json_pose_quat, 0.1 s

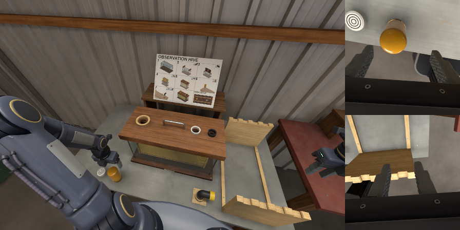R 361 -449 401, 0 0 -100, -1 -100 0, 36. L 287 419 184, 1 1 -100, 10 -99 -1, 88. Base. Camera 51 19 891, 69 16 -70, 23 -97 0
{"right": {"position": [0.361, -0.449, 0.401], "rotation": [0.000, -1.000, 0.005, 0.000], "gripper": 0.036}, "left": {"position": [0.287, 0.419, 0.184], "rotation": [0.003, -0.999, -0.050, -0.004], "gripper": 0.088}, "base": [0.000, 0.000, 0.000]}

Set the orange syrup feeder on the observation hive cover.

{"left": {"position": [0.278, 0.437, 0.161], "rotation": [-0.002, -1.000, -0.002, 0.000]}}
